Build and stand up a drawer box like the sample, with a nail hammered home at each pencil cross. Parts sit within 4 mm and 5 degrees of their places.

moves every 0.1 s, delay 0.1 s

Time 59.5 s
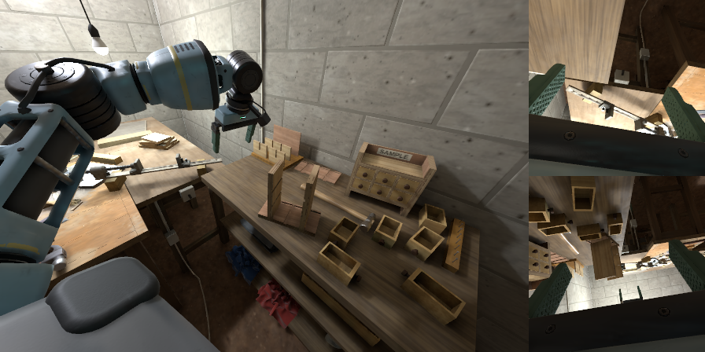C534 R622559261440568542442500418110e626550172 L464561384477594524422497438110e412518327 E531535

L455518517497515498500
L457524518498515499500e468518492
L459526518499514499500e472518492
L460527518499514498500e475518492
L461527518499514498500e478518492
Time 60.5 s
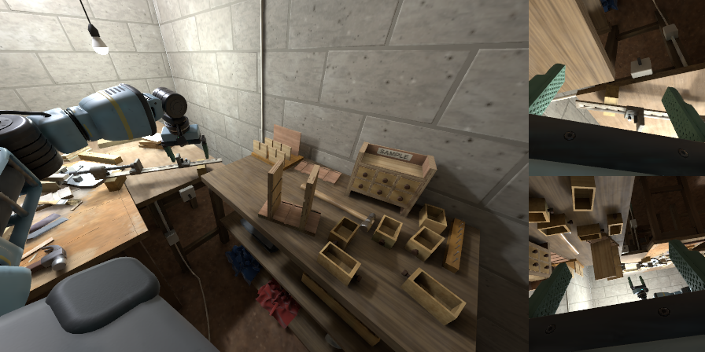C534 R621559261440568542442500418110e626550172 L423584401496597524401500483110e388534320 E531535

hold
L500499500
hold
hold
B501503494
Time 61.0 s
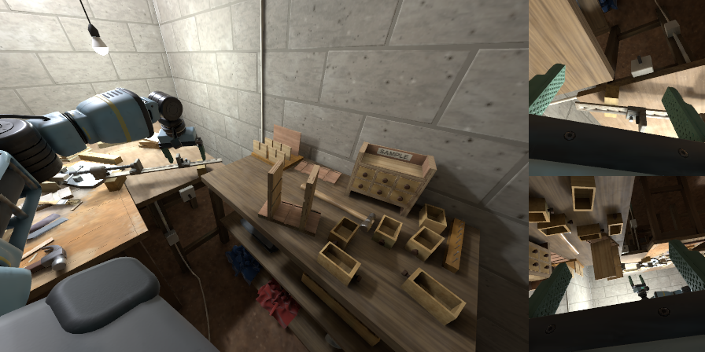C534 R621559261440568542442500418110e626550172 L421585401496597524401500485110e388535320 E531534

B503507485
B505513474
B506518463
B508522453
B510526445
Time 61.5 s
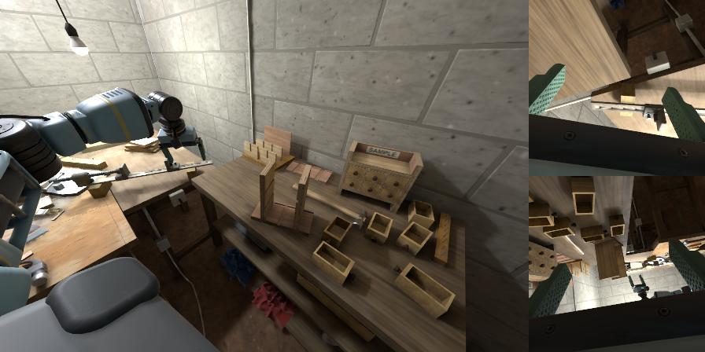C534 R621559261440568542442500418110e625550170 L421585401496597524401500485110e389534323 E531535

B512529438
B513532432
B514534427
B514536425
B514536424
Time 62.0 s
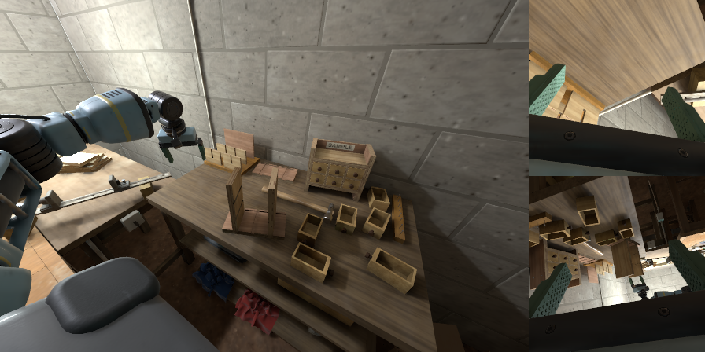C534 R622559261440568543442500418110e624550169 L421585401496597524401500485110e390534324 E531535

B515536424
B515534426
B513532430
B512530435
B511527442
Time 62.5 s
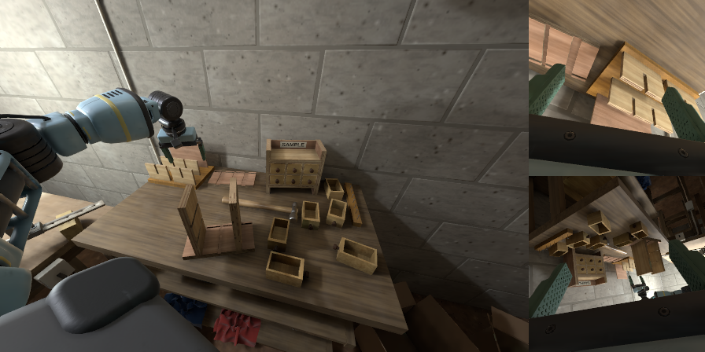C534 R621559261440568542442500418110e624550170 L421585401496597524401500485110e390534323 E531535

B509523451
B507519460
B505515469
B503510480
B501504491
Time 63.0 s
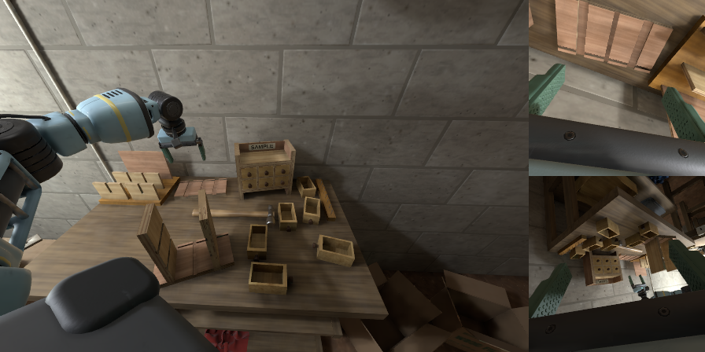C534 R621559261440568542442500418110e626550171 L421585401496597524401500485110e388534320 E531535

hold
hold
hold
hold
L499511501
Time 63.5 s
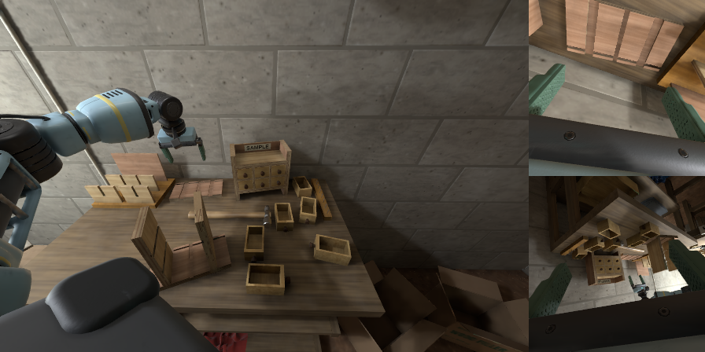C534 R621559261440568542442500418110e626550172 L421585401496597524401500485110e388535320 E531534

L500523500
L500535500
L500540501
L499540503
L500536504
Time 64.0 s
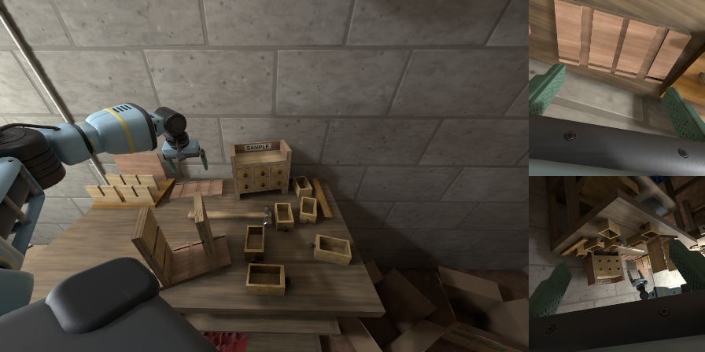C534 R621559261440568542442500418110e626550172 L421601402496597524401500485110e388540321 E531535

L500529504e506504505
L500521504
L499511503
hold
hold
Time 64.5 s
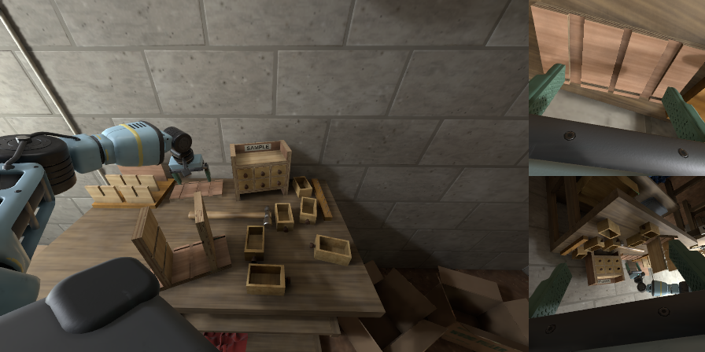C534 R622559261440568542442500418110e626550172 L421613403496597524401500485110e390542322 E531534

hold
L500506501
L500513503499500500500
L499517504
L499517505499500501500
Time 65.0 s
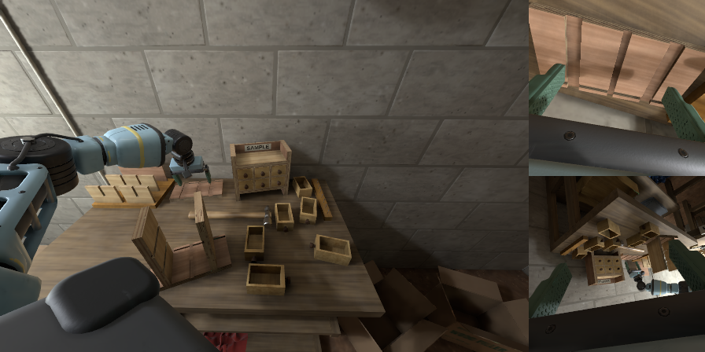C534 R622559261440568542442500418110e626550172 L421616404496597523401500485110e392544324 E531534

L499515504
L500511503
L500506501
hold
L500500500
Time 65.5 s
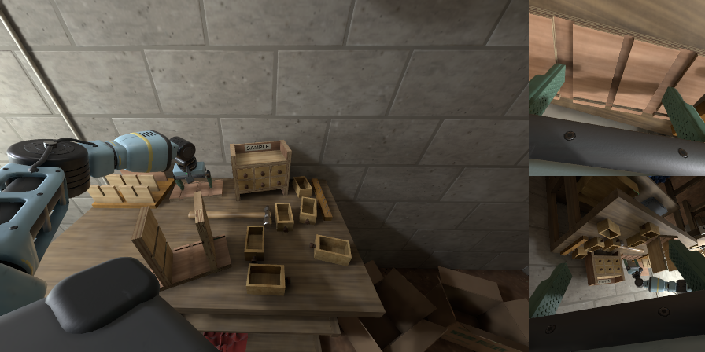C534 R622559261440568542442500418110e626550172 L420622406495597523401499485110e395545325 E531535

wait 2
L500502500
L500503501
L500504501
L500503501
L500503501
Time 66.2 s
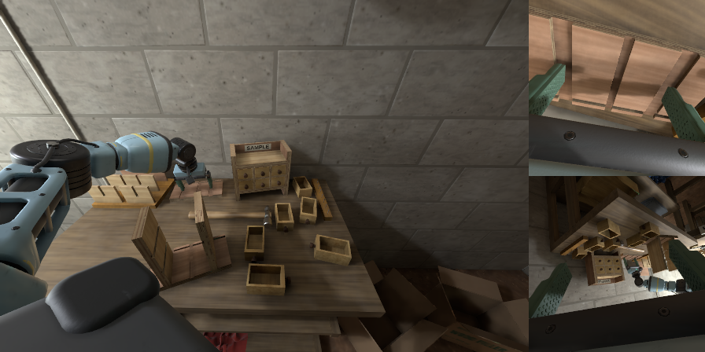C534 R622559261440568542442500418110e626550172 L420623406495597523401499485110e395546326 E531535

L500504501
L499504501
L499504501
hold
hold
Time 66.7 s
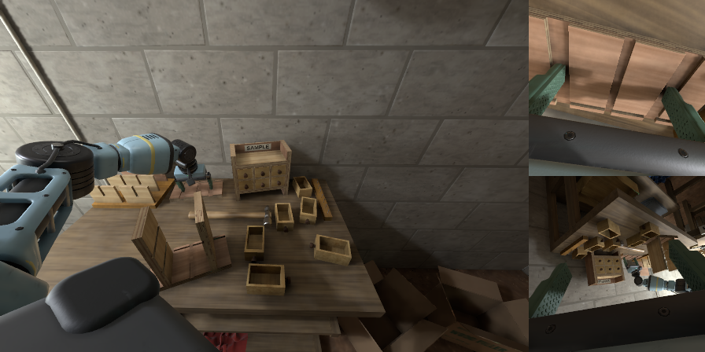C534 R622559261440568542442500418110e626550172 L420625407495597523401499485110e396547326 E531535

L500500500
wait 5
L500500500500500500460
L500500500500500500460
L500500500500500500460
L500500500500500500490
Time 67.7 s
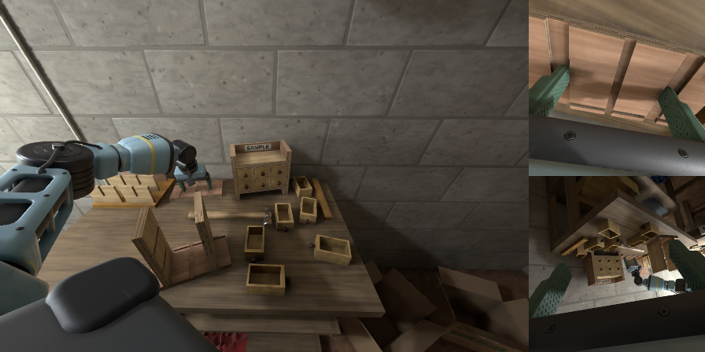C534 R622559261440568542442500418110e626550172 L420625406495597523401499485100e396547326 E531535

L500500500500500500490
L500500500500500500490
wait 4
L500489500
L501477500
L503464498501500499500
L506456496501500498500
L510450494501500497500
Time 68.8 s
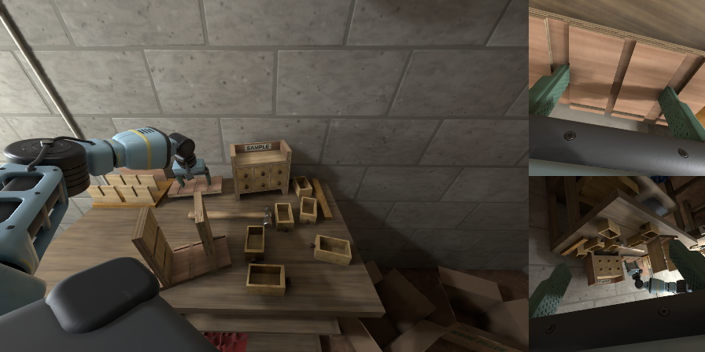C534 R622559261440568542442500418110e626550172 L421614406496597523401500485100e392543324 E531535

L513448493501500496500e491484493
L515448493502500495500e493484493
L515449493502499495500e495485494
L515450492501499495500
L514448492501500495500
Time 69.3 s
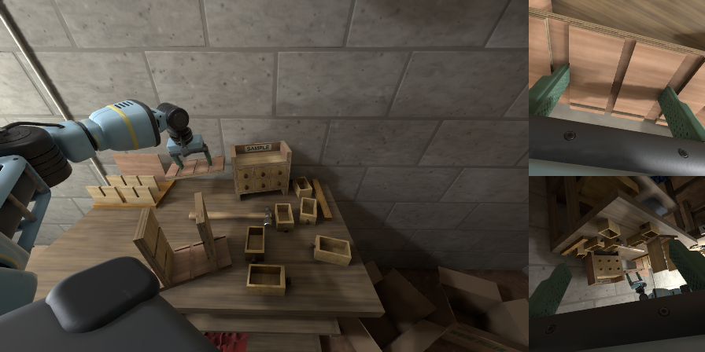C534 R622560261440568542442500418110e626551172 L428587403504596526402508484100e389535321 E531534

L515447493502500495500
L515449492502500495500
L518451491502500494500e504484499
L523454488502500493500e504483498
L532463484502499492500
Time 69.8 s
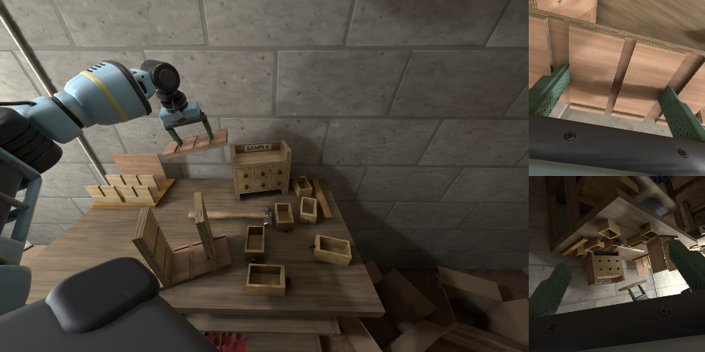C534 R622559261440568542442500418110e626550172 L437560398514595529403519485100e390527319 E531534

L540472480503499491500
L545479477503500490500
L546483476503500489500
L547485476503500489500
L547485476503499489500
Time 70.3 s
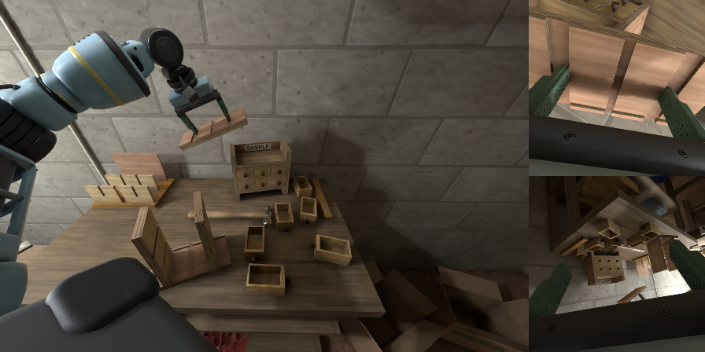C534 R621559261440568542442500418110e626550172 L460546387530589535408537485100e391525319 E531535

L547486476504499488500
L546487477504500487500
L542490479504500486500
L536492482504499486500
L527496487503499488500
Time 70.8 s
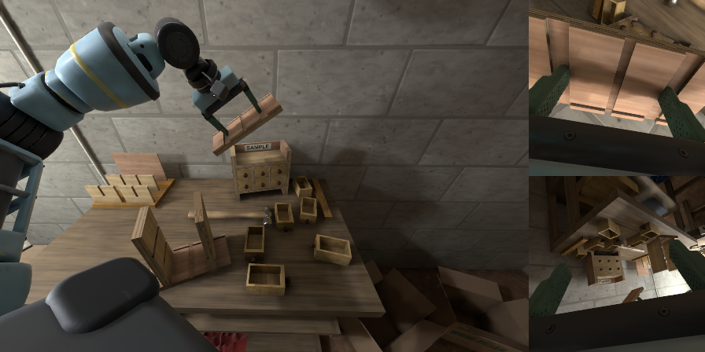C534 R621559261440568542442500418110e626550172 L484540375548577542419558487100e393525321 E531534

L519498491503500491500
L509499495502500495500
L503499498
hold
hold
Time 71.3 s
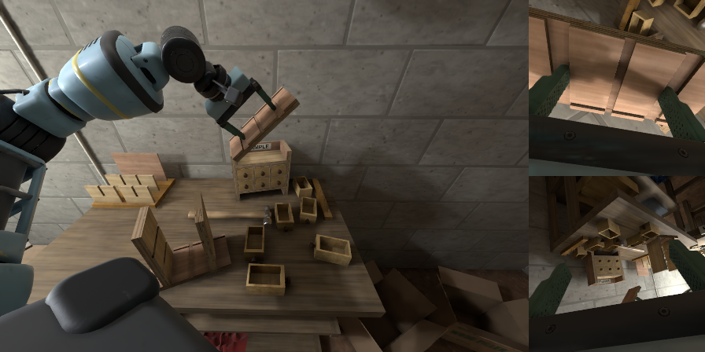C534 R621559261440568542442500418110e626550172 L491539372556570545426567489100e393526321 E531534

B500500501
B497501508
B492501520
B487502535
B482503549
B478504560
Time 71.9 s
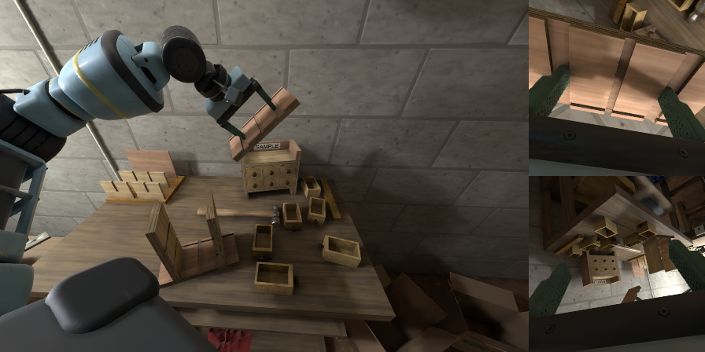C534 R621559261440568542442500418110e626550174 L491539372556570545426567489100e389526318 E531535

B475503567
B474503572
B473504573
B474504571
B476503566
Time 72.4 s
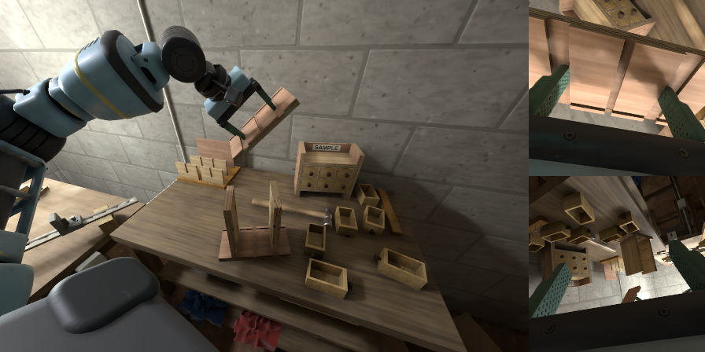C534 R621559261440568542442500418110e626550175 L491539372556570545426567489100e389526318 E531534

B479503558
B483503548
B487502535
B493501520
hold
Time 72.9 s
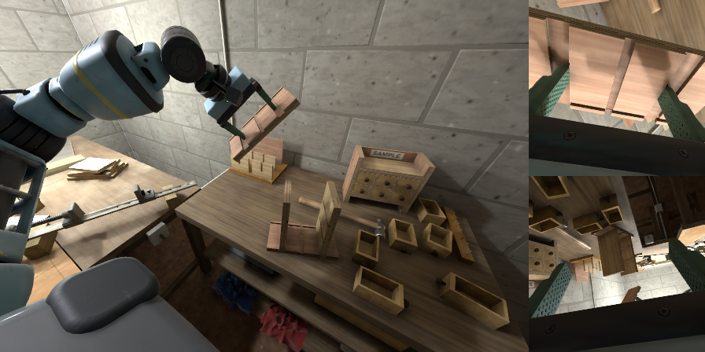C534 R622559261440568542442500418110e627550172 L492539372556569545426567489100e393526321 E531535

hold
L501500501
hold
hold
R492495505501503501460 L509499494502501497500
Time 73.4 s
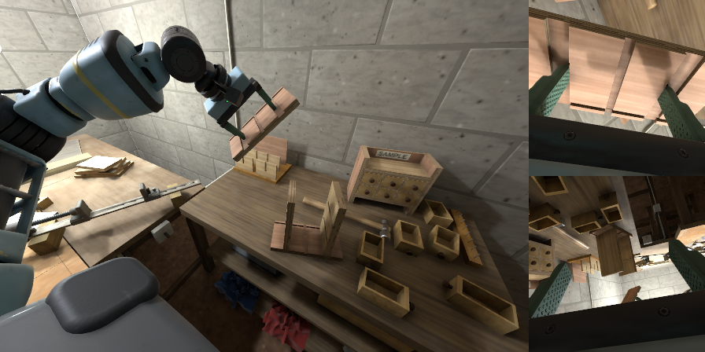C534 R621559261440568542442500418110e626550172 L491539372556570545426567489100e393526321 E531535

R483491511503507502460 L520500489503502495500
R474485516505510503460 L529500483505504492500
R468481519506513504460 L535499480506505490500
R463479523506515505462 L541500477507505489500e513500507
R462478524506515505500 L544499475507505488500e516498508
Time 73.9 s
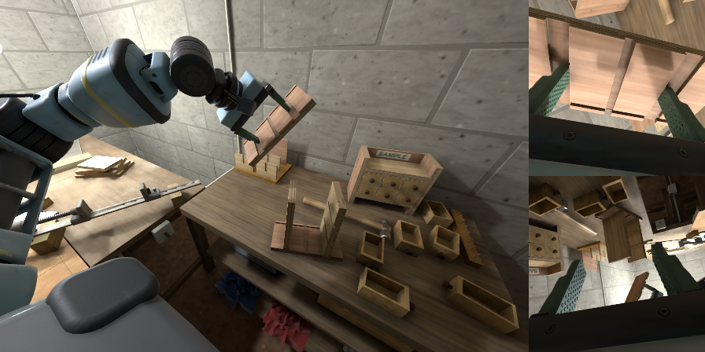C534 R609552269446562557429502430060e626549168 L505539365567558547435576498100e397527324 E531534

R461476525507515505500 L546499474507506487500e520501510
R461476525508515506500 L545499475507506487500e524502511
R461478529509515507500 L545500475507505488500
R465478532510513507500 L544497476506504487500
R470481536512508509500e505501525 L543491477504501486500
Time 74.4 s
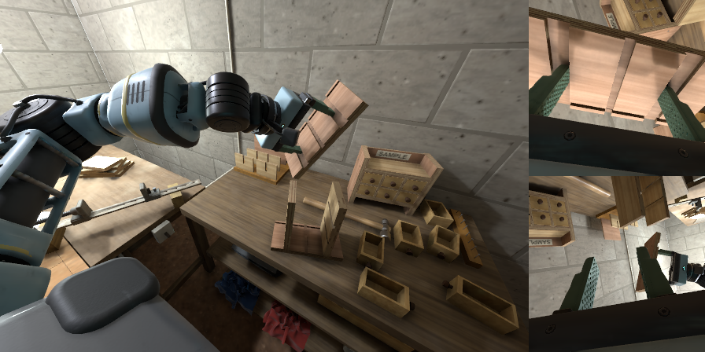C534 R586539285460545580411502454044e627548175 L533538350583532545457589516100e411529330 E531534

R474484539514505510500 L541486479501498485500
R479486540515504509500 L537480482498495485500e543507510
R480488540516503509500 L533478484496493485500
R481488540516503510500 L528479487496492487500e544518506
R481489539515503509500 L524483489497493489500e544525504
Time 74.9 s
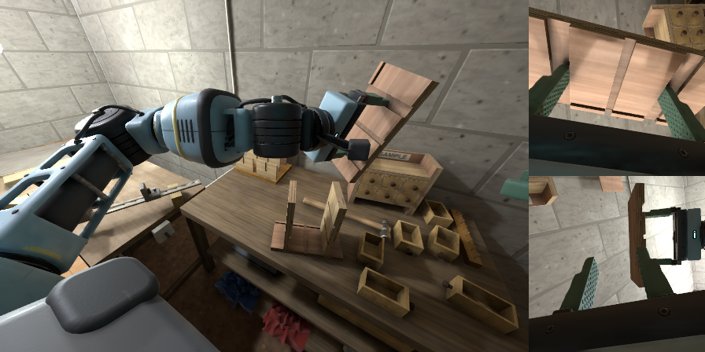C534 R575532304460517590408498460044e628552193 L551530341585513552478597511100e434536335 E531535

R483490535513503508500 L519486492498495491500e535525502
R486492530511503507500 L514490494498497493500e526520500
R489491524509502506500 L507493496499498496500e516512499
R492494518507502505500 Le504504500
R496497509
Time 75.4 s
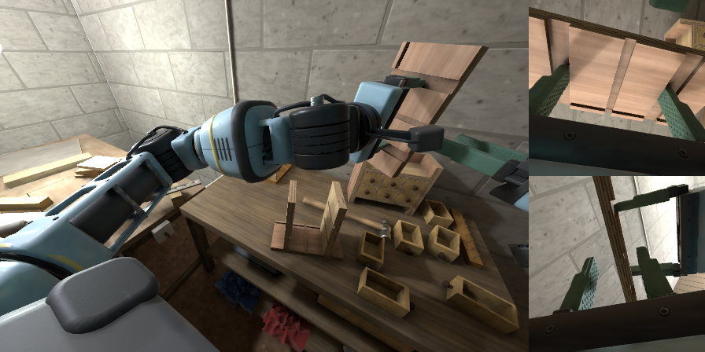C534 R567526320463493593407493463044e623564211 L559525338581505558490599506100e446544335 E531534

R499500503
R501500500501500500500 L500499499
hold
hold
R495499509499500499500
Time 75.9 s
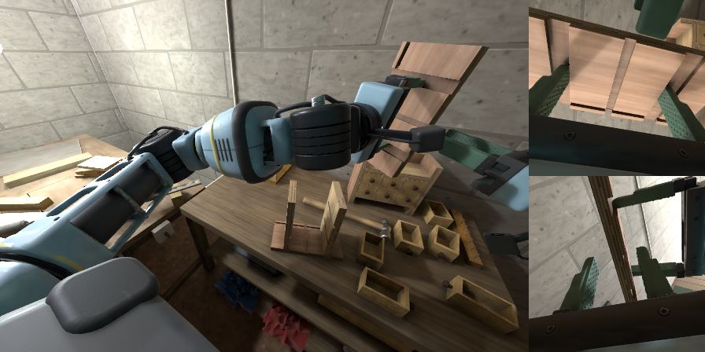C534 R566526322464490593407492463044e622566212 L558524338581505558490599506100e446543336 E531534

R491498519499501498500
R489498525
R489497525
R491498521
R494499515
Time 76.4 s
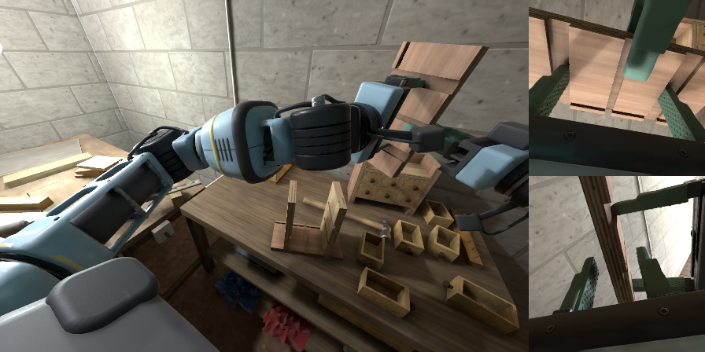C534 R561525333465491593407494464044e618565225 L559524338581505558490599506100e446543335 E531535

R498499507
hold
R500500500
hold
R500500500500500500460
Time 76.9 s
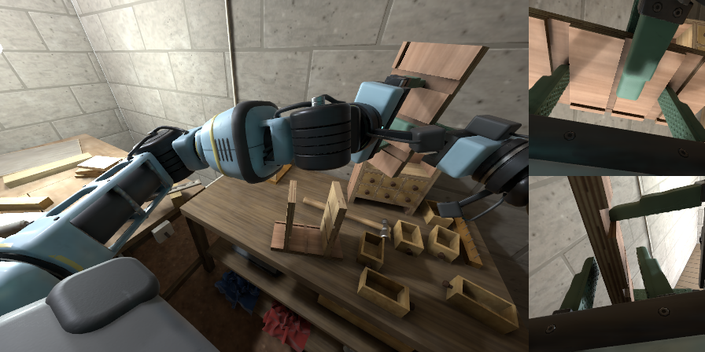C534 R560524336465491593407494464044e617565227 L559524338582505558490599506100e446543336 E531534

R500500500500500500460
R500500499500500500464
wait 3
R500500500
hold
hold
L500500500500500500510
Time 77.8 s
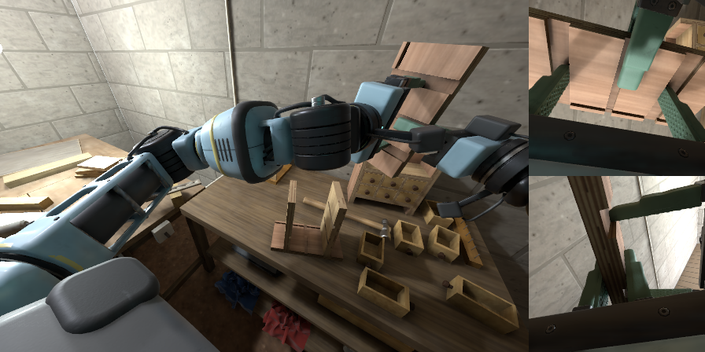C534 R560524336465491593407494464018e617565227 L559525338582505558490599506100e446543336 E531535

hold
hold
L500500500
hold
hold
L491500494e496508501
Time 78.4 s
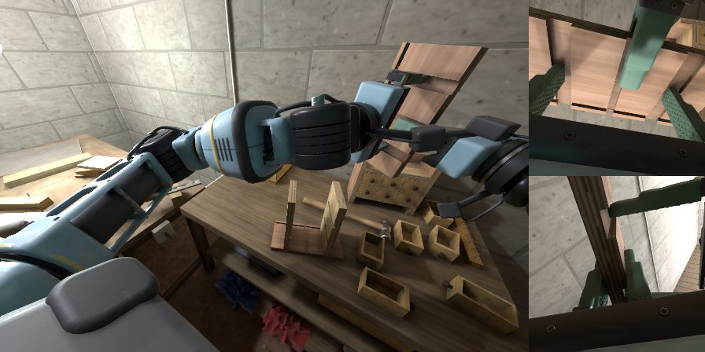C534 R560525336465492593407494464018e617565227 L559524338582505558490599506110e446543336 E531535

L481499487e491513502
L472499485502502501500
L469499486505505504500
L472501493508508507500
R499499500500500499500 L477502501510510508500
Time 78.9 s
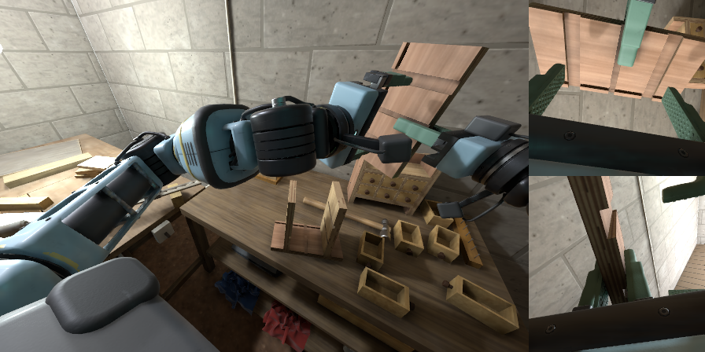C534 R560525336465492593407494464018e617565227 L544524332586506551483597516110e434546336 E531534

R498502501500501497500 L480502505511512509500
R496504501501502493500 L481502505511512510500e456489494
R493507501501503489500 L480503505511512510500e458486491
R491509501501504486500 L480503505511512510500
R489510501501504485500 L479503506511512510500
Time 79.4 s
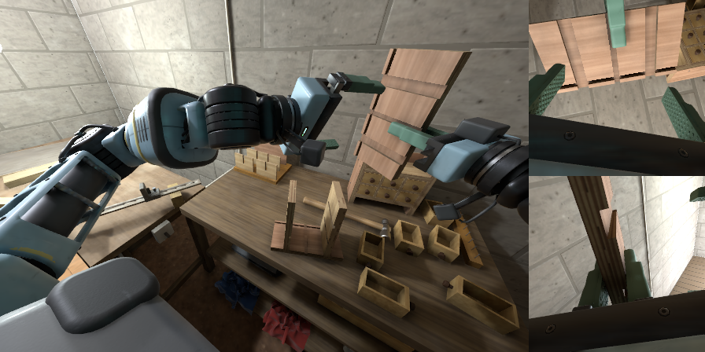C534 R558527336468496595406509468018e616564228 L534525334593513534474589538110e411541332 E531535

R488511501501505484500 L477504507511512510500
R489511502501505483500 L475505507511512510500
R489511502501504483500 L473507508511512509500
R489511501501504484500 L472507509511512509500
R489511501501505484500 L471508509511511510500
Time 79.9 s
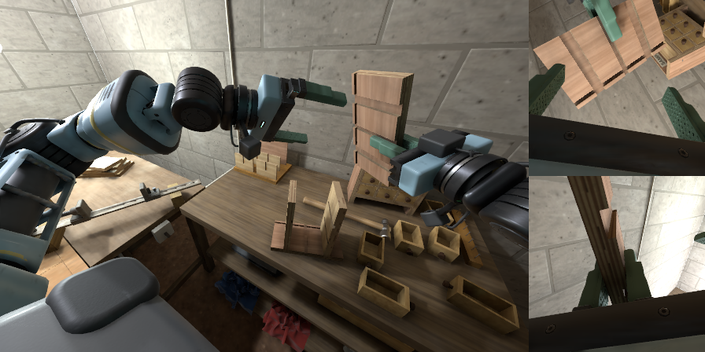C534 R552534337476503597410538477018e614563232 L520528338595525517470574561110e394537324 E531534

R489511502501505483500e495494509 L470509509511512510500
R488512502501505483500e495493510 L469509508511513510500
R489512502501505483500 L469509509511513510500
R489512502501504483500 L469510509511512510500
R489511501501504483500 L469509509512512510500
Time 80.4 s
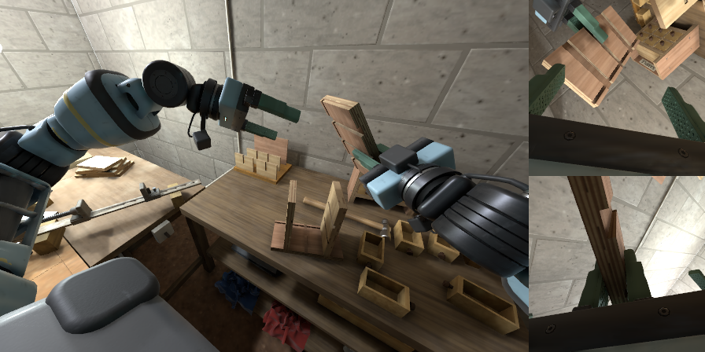C534 R545541338488507599428568486018e611560238 L502534344591542501475552581110e386541319 E531535

R488512501501505483500 L468509509512512510500
R488512502501505483500 L469510510511512510500e493500495
R488512502501505483500 L470512510511512510500e494499496
R489511502502505483500 L472516509511512510500e495500497
R489512502501505483500 L473521509512512510500e495502496
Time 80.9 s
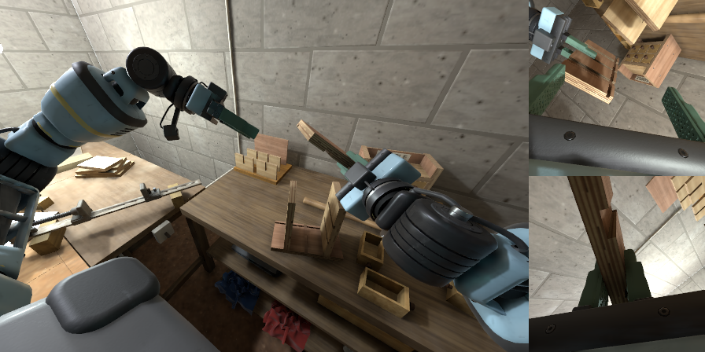C534 R540547339499507600449586493018e605558245 L487540348582557492486533593110e382542316 E531534

R489512502501504483500 L473522509512512510500e496501497
R488512501501504483500 L474523509511512510500
R489512501501505483500 L475524509511512510500
R488512502501505483500 L475524509511512510500
R489512502501505484500 L476522508510511509500
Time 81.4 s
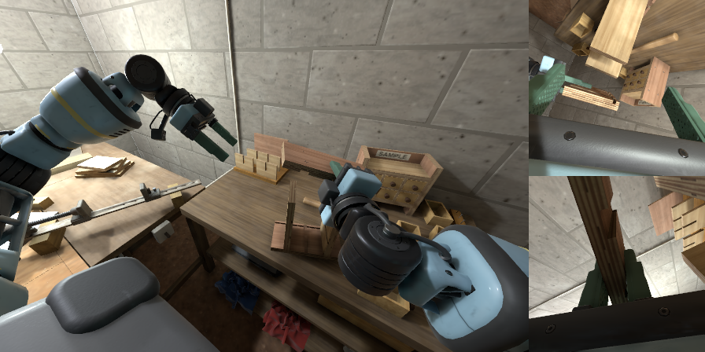C534 R533554340510504599479598498018e598556252 L472552353568573488505512599110e380543315 E531534

R489512502501504485500e485495513 L478519508509510508500
R491515501501503487500e487497510 L482516507508508507500
R494519501501503490500 L486513505507506506500
R497520500501502495500 L492507503504504503500
R499519500500500498500 L497503501
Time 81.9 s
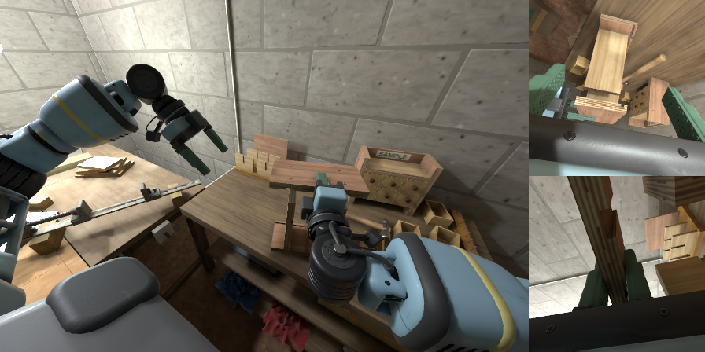C534 R529564341517500599500600500018e591558257 L463560356558581489519500598110e379544314 E531534

R500511500
R500503500500500500500
hold
L500500500
hold
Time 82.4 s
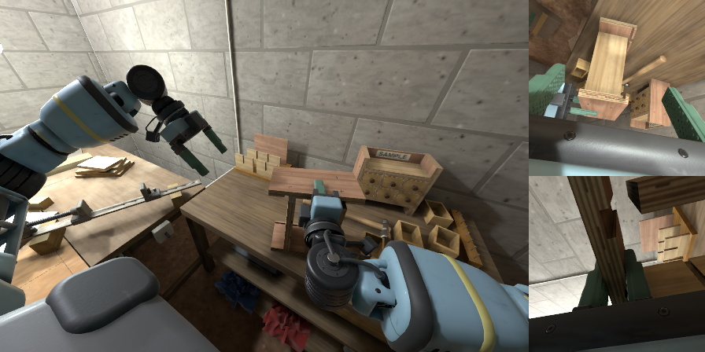C534 R529566341516500599500600500018e591559257 L463560356558581489519500598110e379544314 E531535

hold
hold
R501499500 L501500500
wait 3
R503503499501501500500
R507508499501502501500
R507510500501502501500
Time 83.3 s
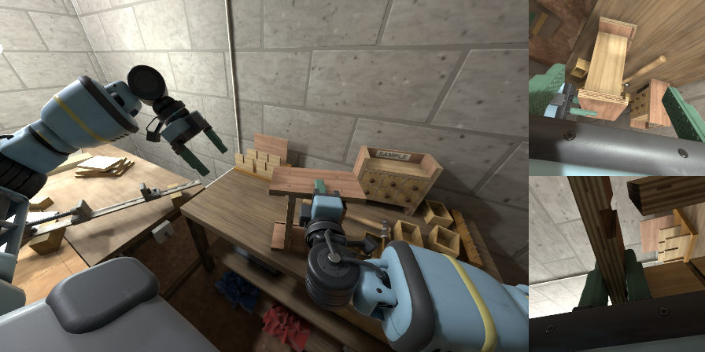C534 R531567341518500598500600500018e592561256 L464560356558581489519500598110e379544314 E531535

R504509500
hold
hold
hold
R500500500
hold
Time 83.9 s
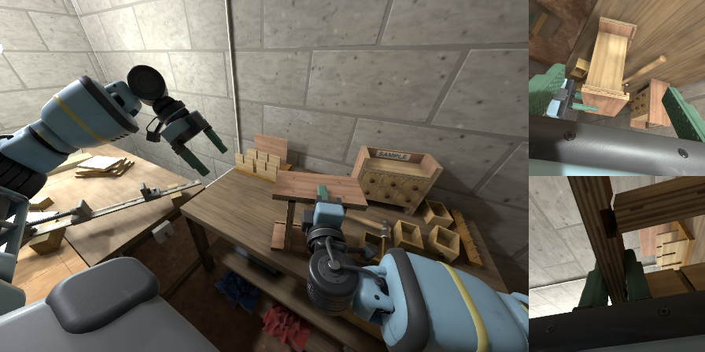C534 R532570341519499598499600501018e592562256 L464560356558581489519500598110e379544314 E531535

R500501501
R500502501
R500503500
Re500497501
R500502500
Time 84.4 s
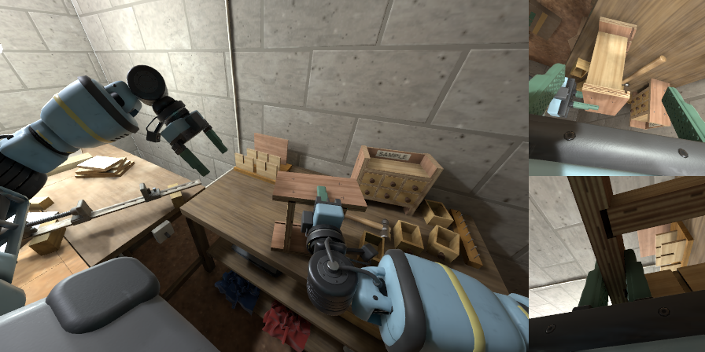C534 R532571341518499598500600501018e592562256 L464560356558581489519500598110e379544314 E531534

R500502500500500500500
R500503500
R500502500
hold
hold
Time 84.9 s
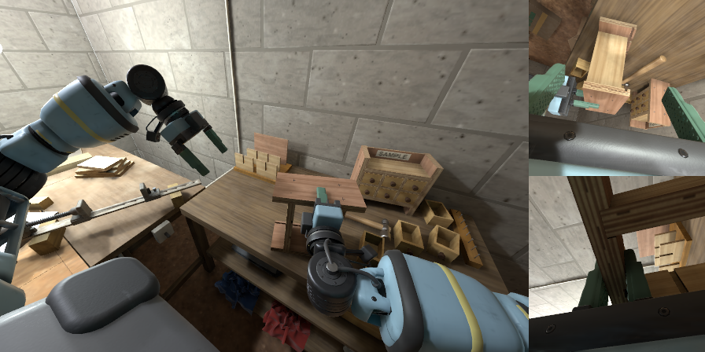C534 R532572341518499598500600501018e592562256 L464560356558581489519500598110e379544314 E531535

hold
hold
R500502499
hold
hold
hold
R500500500
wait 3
R500500500500500500526
hold
hold
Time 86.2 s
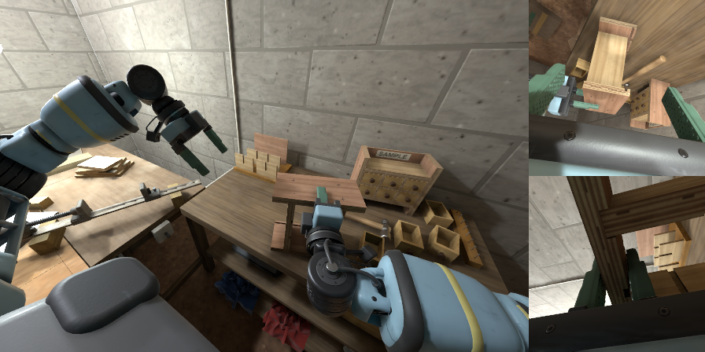C534 R532572341518500598500600500037e592562256 L464560356558581489519500598110e379544314 E531535

hold
hold
hold
R499501491
R497502482
R496501477
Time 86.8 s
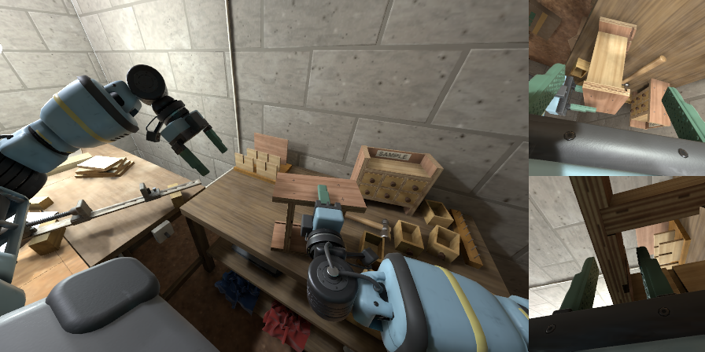C534 R531572337518500598500600501044e592563255 L464560356558581489519500598110e379544314 E531535

R497500475
R501500468499501502500e508501494
R509499463497502505500
R523497466493504509500
R535497473490505513500e527499474
